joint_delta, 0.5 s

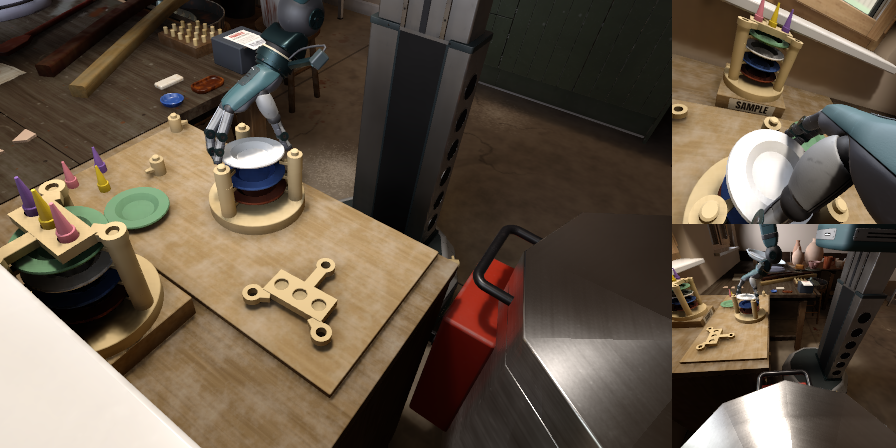R joints 7 60 132 -55 27, 479 -24 848, 18 25 -95, 88 -47 4, 96, tips 15 -15 122, 21 107 124, 4 105 126. Torso joints 772. Camera 912 448 1294, -60 -40 -70, -60 80 5

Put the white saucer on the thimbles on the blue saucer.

R500518488494500495t500510503i500494502m501495501
